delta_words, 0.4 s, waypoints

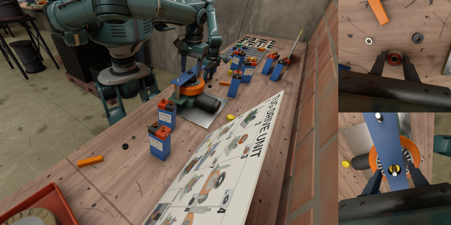R 97 296 641, 0 100 0, -80 0 60, 62. L 238 435 847, 0 100 -1, -80 0 -60, 39. Base. Camera 1315, 1 64 77, 100 -1 0

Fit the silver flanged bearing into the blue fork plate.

R up 2 tipaway 0 L left 1 up 43 near 1 close 9
